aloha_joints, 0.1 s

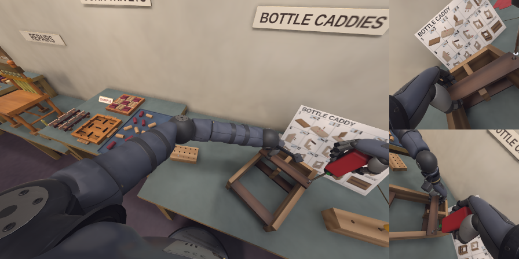R joints 73 90 -68 121 93 -51 -2, 466 -338 304, 10 4 -99, 84 54 11, 32, tips -4 22 121, 23 66 124, 6 73 125, -12 74 122, -27 68 109. L joints 73 -6 -94 65 45 -49 55, 569 -210 127, 1 -11 -99, -84 54 -7, 40, tips 15 -18 124, 21 -72 125, 4 -73 125, -13 -74 122, -27 -69 109. Torso joints 761. Base. Head 20 47. Camera 125 27 673, 64 23 -73, 34 -94 0
[1.268, -0.111, -1.634, 1.137, 0.792, -0.859, 0.960, 0.42, 0.015, -0.018, 0.124, 0.021, -0.072, 0.125, 0.004, -0.073, 0.125, -0.013, -0.074, 0.122, -0.027, -0.069, 0.109, 1.278, 1.567, -1.194, 2.104, 1.617, -0.889, -0.041, 0.33, -0.004, 0.022, 0.121, 0.023, 0.066, 0.124, 0.006, 0.073, 0.125, -0.012, 0.074, 0.122, -0.027, 0.068, 0.109, 0.761, 0.000, 0.000, 0.000, 0.346, 0.820]

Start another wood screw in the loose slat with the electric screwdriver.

[1.268, -0.113, -1.634, 1.133, 0.795, -0.858, 0.958, 0.26, 0.016, -0.038, 0.120, 0.020, -0.062, 0.123, 0.004, -0.068, 0.124, -0.013, -0.071, 0.122, -0.027, -0.069, 0.109, 1.276, 1.565, -1.197, 2.102, 1.612, -0.889, -0.042, 0.17, 0.010, 0.055, 0.112, 0.021, 0.050, 0.119, 0.005, 0.060, 0.121, -0.011, 0.070, 0.121, -0.027, 0.069, 0.109, 0.761, 0.000, 0.000, 0.000, 0.346, 0.820]
